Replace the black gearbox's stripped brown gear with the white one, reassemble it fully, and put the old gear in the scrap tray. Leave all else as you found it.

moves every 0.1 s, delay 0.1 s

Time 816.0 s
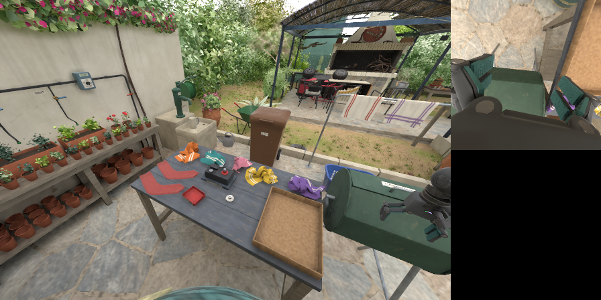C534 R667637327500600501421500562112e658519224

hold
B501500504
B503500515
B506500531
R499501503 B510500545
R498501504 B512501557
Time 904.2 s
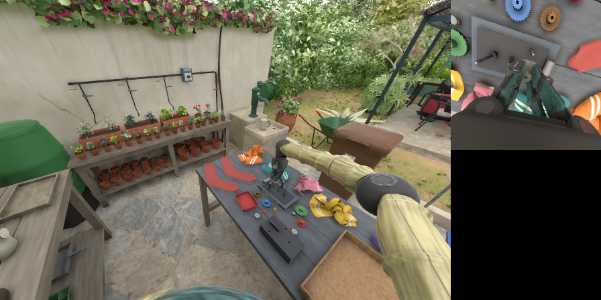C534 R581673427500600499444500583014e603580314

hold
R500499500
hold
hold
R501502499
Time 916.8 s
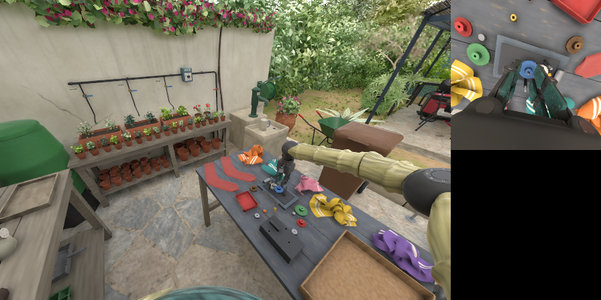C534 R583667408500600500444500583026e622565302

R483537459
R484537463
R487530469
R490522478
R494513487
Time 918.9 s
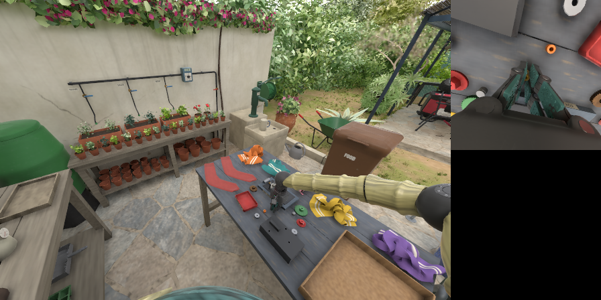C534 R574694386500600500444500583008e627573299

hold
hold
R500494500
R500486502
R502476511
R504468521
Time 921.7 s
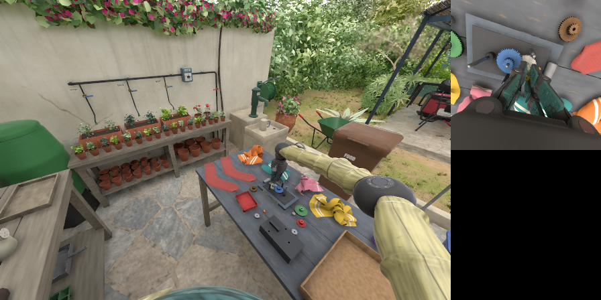C534 R582676427500600500444500583008e603582315

R500505500
R500506500
R500505500
R500505500
R500505500
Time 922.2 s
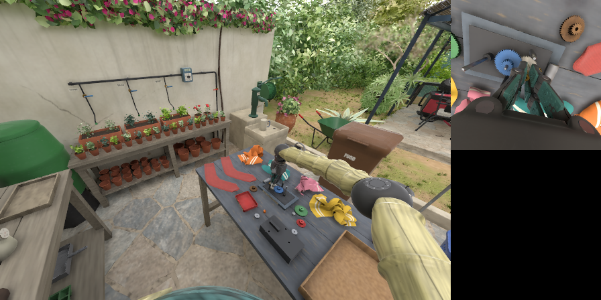C534 R582679427500600500444500583008e602584315

R500505500
R500505500
R500505500
R500504500500500500518
R500502500
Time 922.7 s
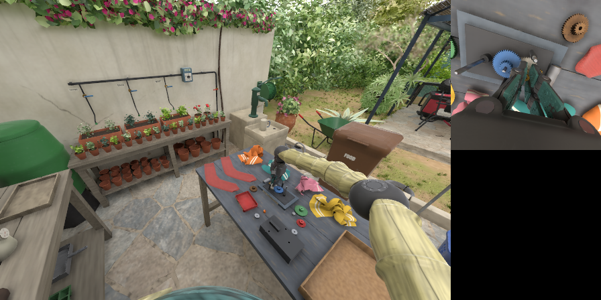C534 R582682427500600500444500583008e602586315

R500501500
hold
hold
hold
R500493500
R500486500
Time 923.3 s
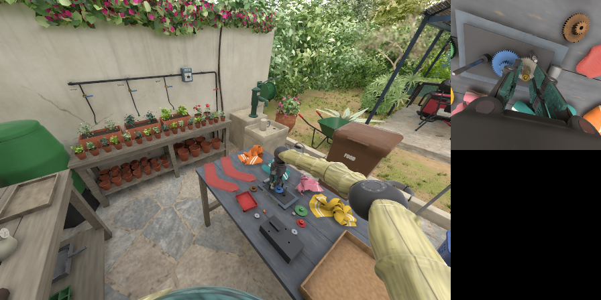C534 R581682427500600500444500583026e602585315

R500476500
R499470498
R495473491
R489482481e517474490
R483495468e522475487
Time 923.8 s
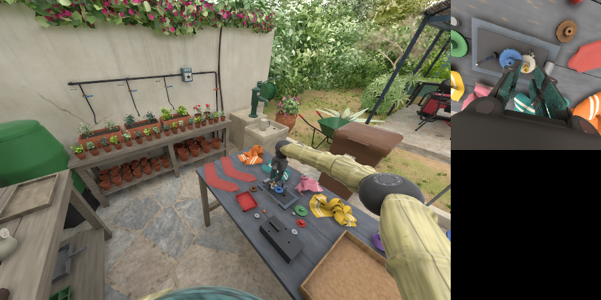C534 R580669424500600500444500583026e608574312

R477506458
R475517453
R475523454
R475529455
R476531457
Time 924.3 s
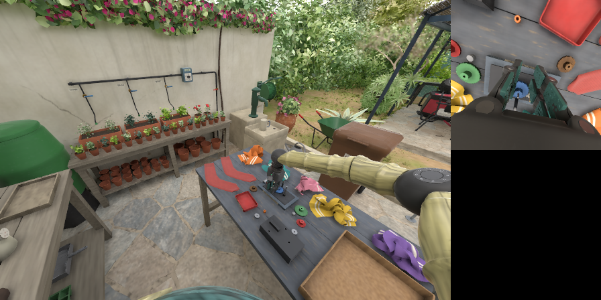C534 R566678399500600501444500583026e619567305

R479529462
R483525467
R487517477
R492510487e499500501
R496504494
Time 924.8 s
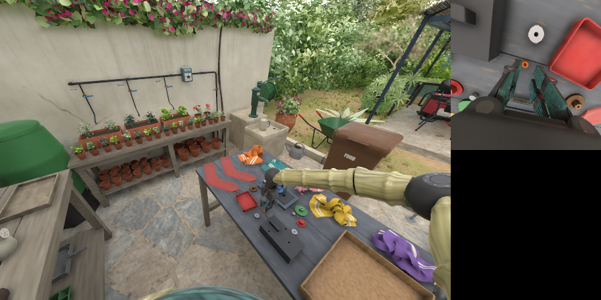C534 R558689385500600500444500583026e621568304

hold
hold
hold
R500507500
R500513499
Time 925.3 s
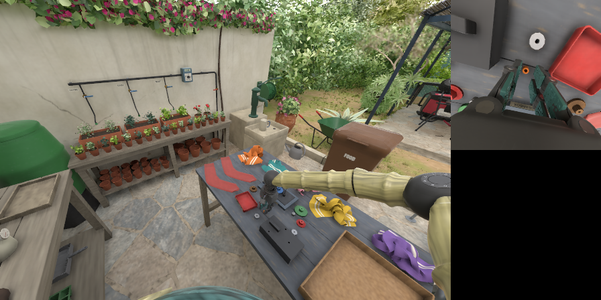C534 R558690384500600500444500583026e620569304

R500515499
R501512500
R500508500
R500504500
hold
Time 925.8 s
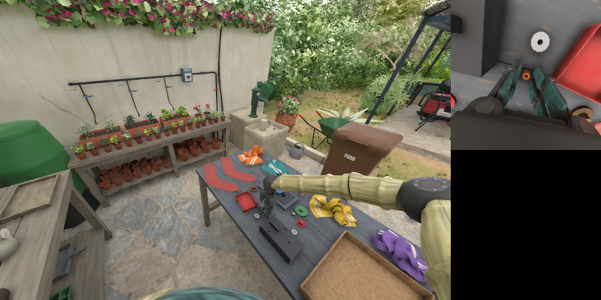C534 R558696384500600500444500583026e620573305

hold
R500499500500500500474
hold
hold
hold
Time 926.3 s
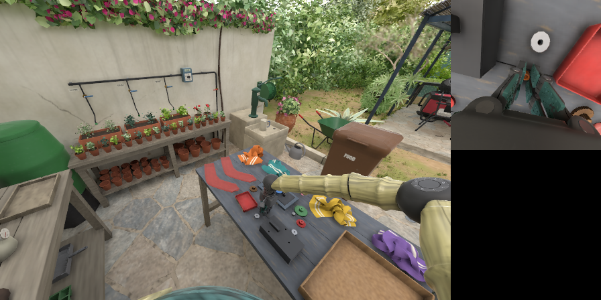C534 R558697384500600500444500583008e620573304

hold
R500500500
hold
hold
R500492501
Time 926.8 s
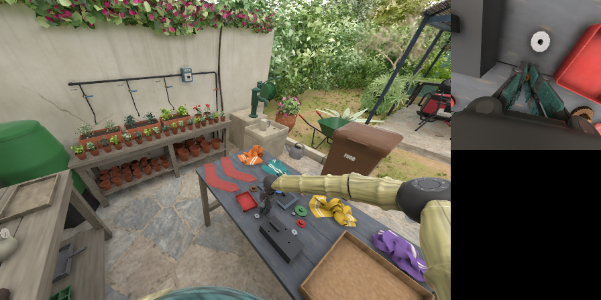C534 R558697384500600500444500583008e620573304

R502483503
R511472513
R519465523
R528462534
R533465540
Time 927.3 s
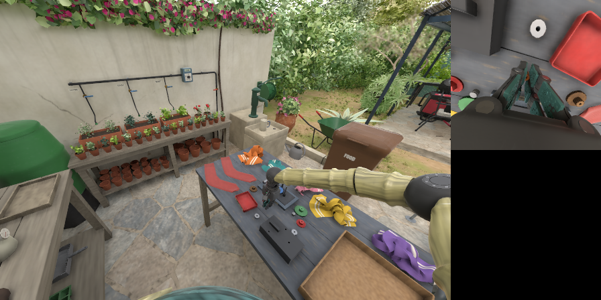C534 R564683391500600500444500583008e621568303

R534466542
R533469540
R526478532
R520488525
R518505522
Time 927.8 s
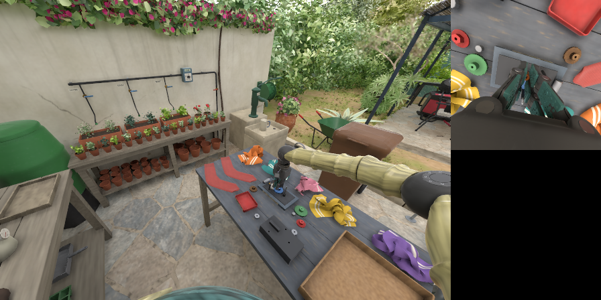C534 R582668412499600499444500583008e618569306

R518519521
R512524516
R506519508
R502510502
R500503500
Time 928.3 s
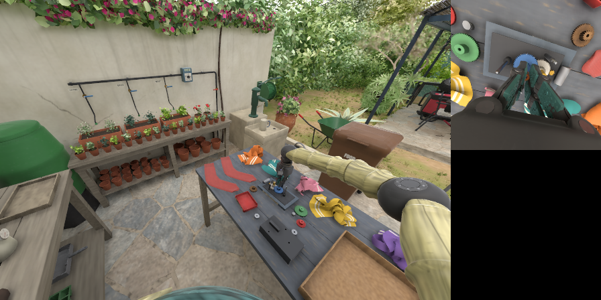C534 R587676418500600499444500583008e613578309

hold
hold
hold
hold
R499499500
R499499500
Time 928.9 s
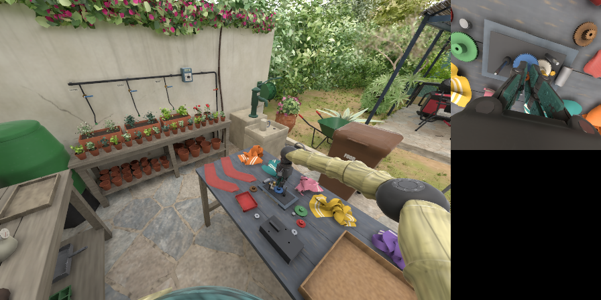C534 R587677419500600500444500583008e613578309

hold
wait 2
R500502499
R500504499
R500505499
R500504500
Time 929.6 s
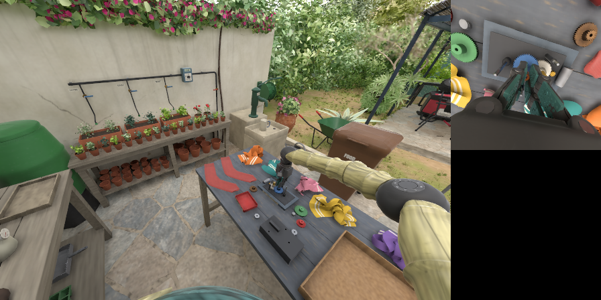C534 R587678418500600500444500583008e613579309

R499504500
R499505500
R500506500
R500505500
R500504500
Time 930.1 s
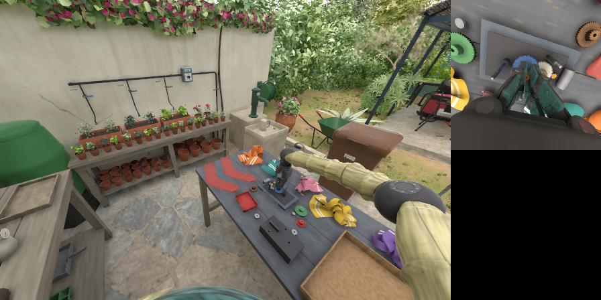C534 R587681418500600500444500583008e613581309

R500504500500500500518
hold
hold
R500500500
hold
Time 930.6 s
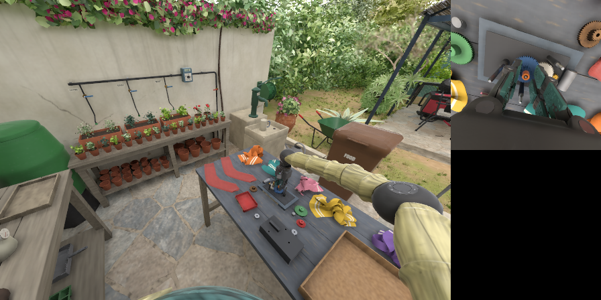C534 R587682419500600500444500583026e613582309

hold
hold
R500492500e501491499
R500482499
R501468498
R504460494
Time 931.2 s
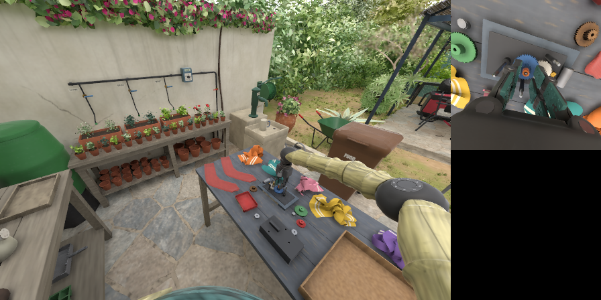C534 R587675418500600500444500583026e614576308

R513460484
R522470471500500500510
R532488459
R536505452e542484463
R535524454
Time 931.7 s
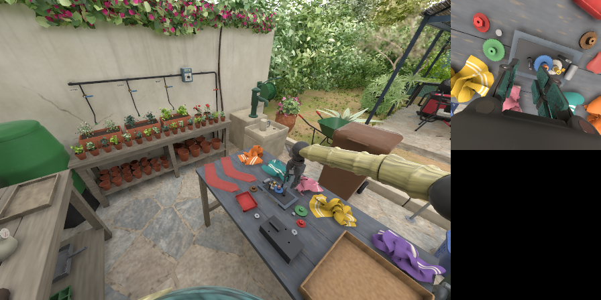C534 R600663402500600501444500583036e631562294

R529538460
R523546469
R519546476
R511534484
R506521491
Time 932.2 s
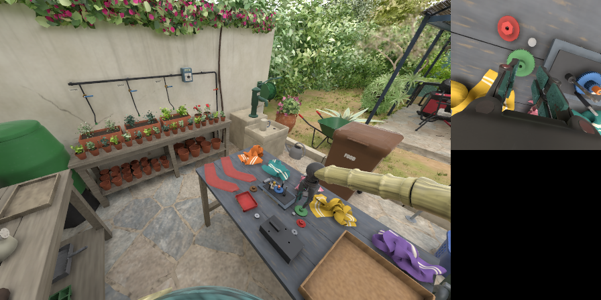C534 R612685386500600500444500583036e642570285

R502509496
hold
hold
hold
R501507500
R501514500
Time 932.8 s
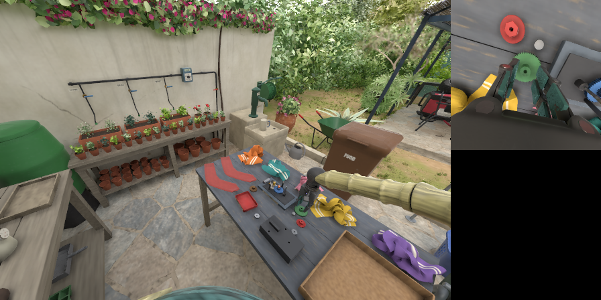C534 R612687385500600500444500583036e643572285

R500517500
R500514500
R500508500
R500503500
hold
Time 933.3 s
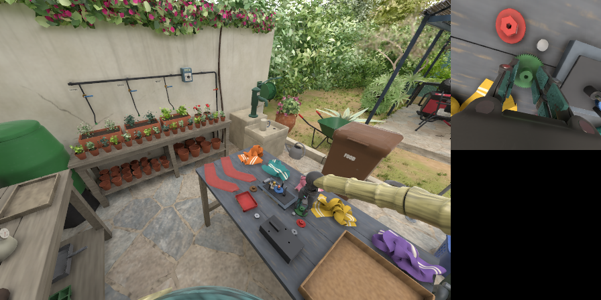C534 R613693385500600500444500583036e642576286

R499500500500500500478
hold
R500500500
hold
hold
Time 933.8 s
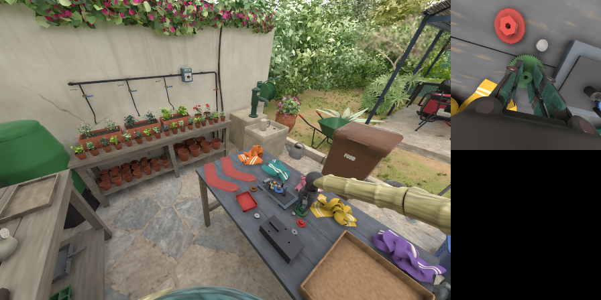C534 R613694385500600500444500583021e642576286

hold
R500500500500500500504
R499499500
R499494500
R499486500
R497474503
R493463508
R488455516
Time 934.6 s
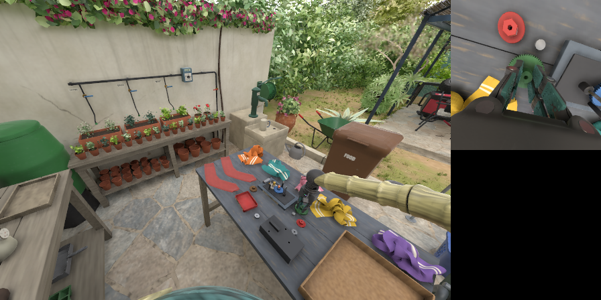C534 R612686386500600500444500583021e642570285

R482454522
R477457528
R474464533
R473479534
R474492531
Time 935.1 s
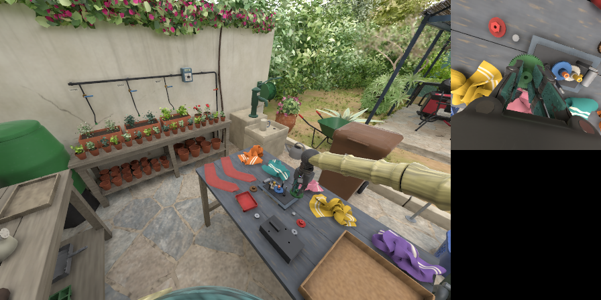C534 R601664400500600500444500583021e631563295

R481502523
R489503514
R495502506
hold
R499500500
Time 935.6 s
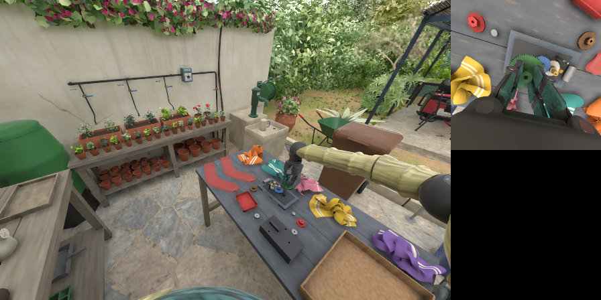C534 R593664409500600500444500583021e625566300

hold
hold
R501500499
R502500499
R502500499
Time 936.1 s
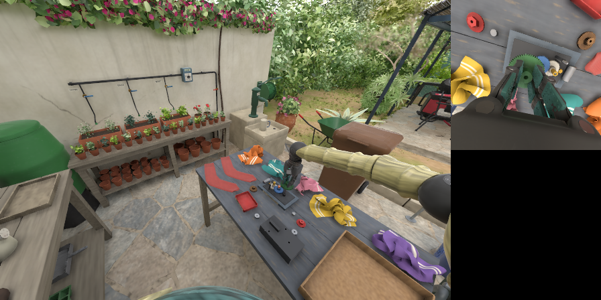C534 R594664409500600500444500583021e625566300

Re499496500
R500500500
hold
hold
R500501500
R499503500
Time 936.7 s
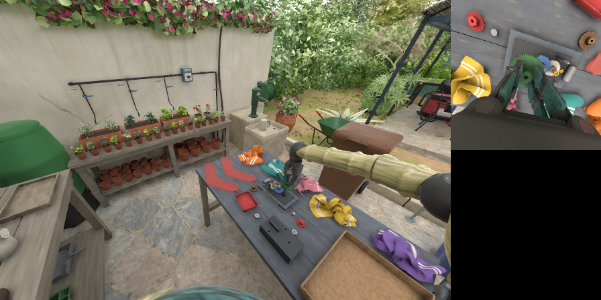C534 R594664409500600500444500583021e625566300

R499504500
R500505500
R500505500
R500506500
R500506500
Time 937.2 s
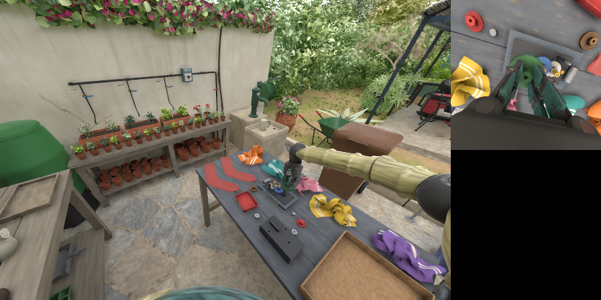C534 R594667409500600500444500583021e624567301

R500505500
R500505500
R500505500
R500505500
R500505500
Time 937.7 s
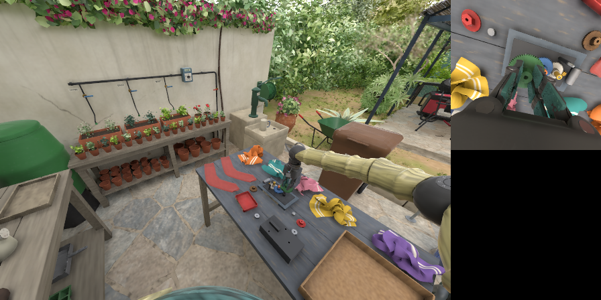C534 R594670409500600500444500583021e624569301

R500505500
R500505500
R500505500
R500505500
R500505500
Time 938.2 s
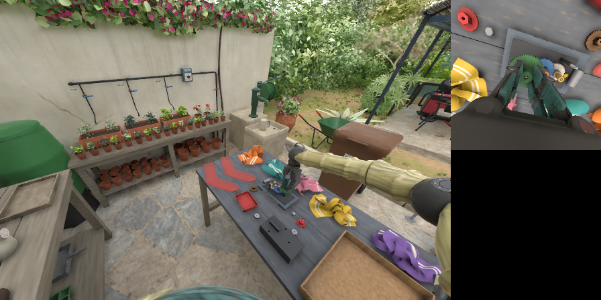C534 R594673409500600500444500583021e624571302

R500505500
R500505500
R500505500
R500505500
R500505500
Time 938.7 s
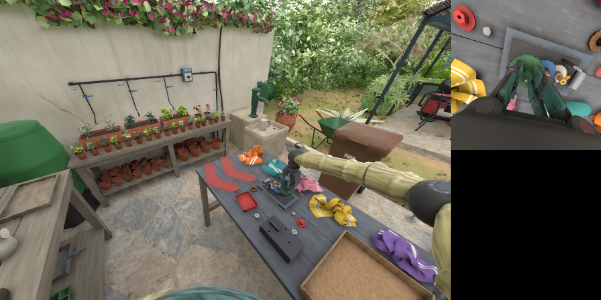C534 R594676409500600500444500583021e624573302

R500505500
R500505500
R500505500
R500505500
R500505500
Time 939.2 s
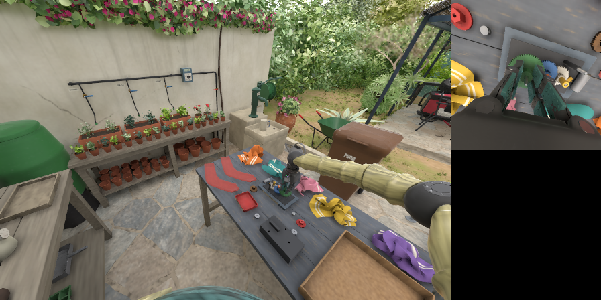C534 R594679409500600500444500583021e623575302

R500505500
R500505500
R500506500
R500504500500500500515
R500502500
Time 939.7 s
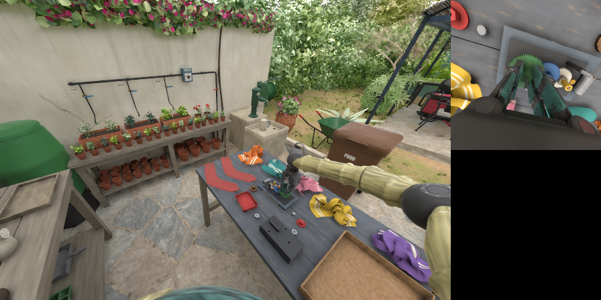C534 R594682409500600500444500583021e623576303

hold
hold
hold
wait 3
R499499501
hold
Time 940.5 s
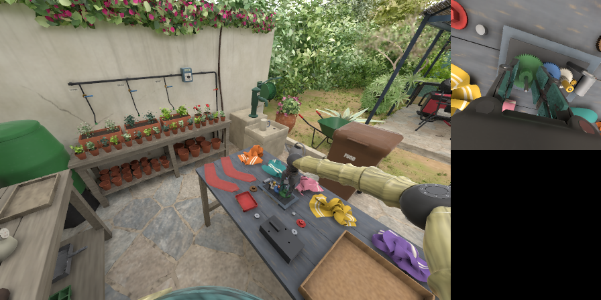C534 R594682409500600500444500583036e623577303

hold
hold
R499493500
R499484500
R500473500
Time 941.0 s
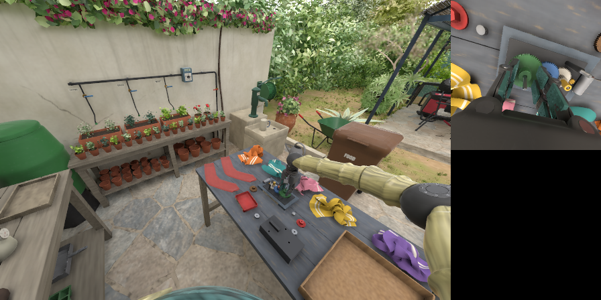C534 R593679409500600500444500583036e623575302

R500466498500501500500
R498466495500504500500
R494473490500508500495
R487486478500518500500e508476491
R480498466499528500500e508471488
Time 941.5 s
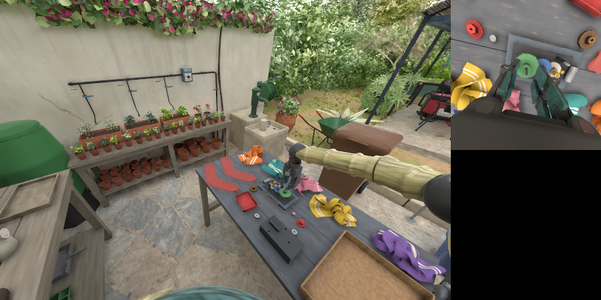C534 R591664404500600500457500590031e627562298

R475505457499534500500e498456491
R474508453500538500500e491451494
R473510451500539500500e491458494
R473511450499539501500e491466495
R474511451499540501500
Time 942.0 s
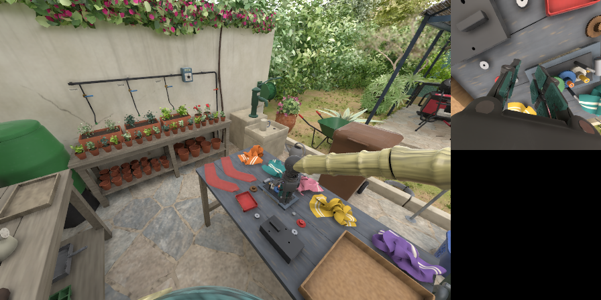C534 R577669379500600501524499597031e624540294

R473511452499540500500
R473510454499537500500
R477508459500533500500e476473503
R482506467500527501500e477477503
R488504478499518501500
